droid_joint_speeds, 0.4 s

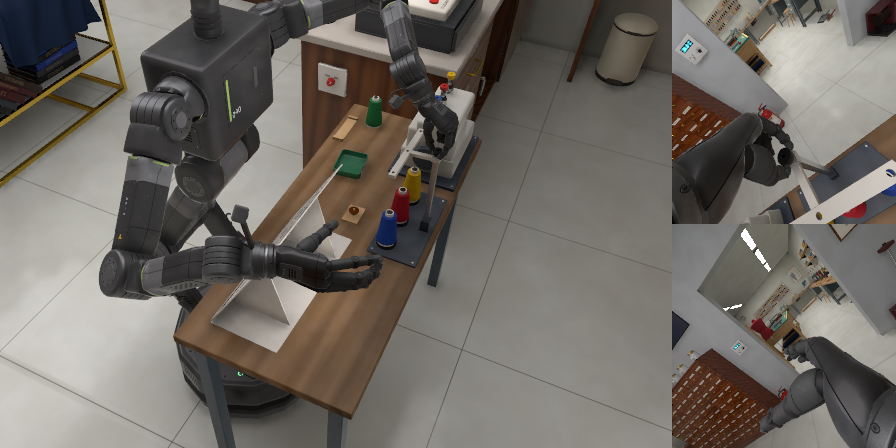R joints 12 48 19 109 -94 45 -121, 502 -353 486, 46 88 -7, 89 -46 6, 96, tips 15 -12 123, 21 106 124, 4 106 125, -13 107 122, -28 104 102. L joints 106 52 -115 113 -124 56 -111, 502 206 291, 4 1 -100, -99 10 -4, 8, tips 5 -30 125, 25 -61 126, 7 -45 69, -10 -42 62, -22 -41 56. Torso joints 386. Base. Camera 748 -1006 1240, -28 64 -71, 91 42 3

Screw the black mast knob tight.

[0.00, 0.00, 0.00, 0.00, 0.00, 0.00, 0.00, 0.00, 0.000, 0.000, 0.000, 0.000, 0.000, 0.000, 0.000, 0.000, 0.000, 0.000, 0.000, 0.000, 0.000, 0.000, 0.000, 0.00, 0.00, 0.00, 0.00, 0.00, 0.00, 0.00, 0.95, -0.024, 0.025, 0.004, 0.020, -0.024, 0.008, 0.000, 0.000, 0.000, 0.000, 0.000, 0.000, 0.000, 0.000, 0.000, 0.000, 0.000, 0.000, 0.000]
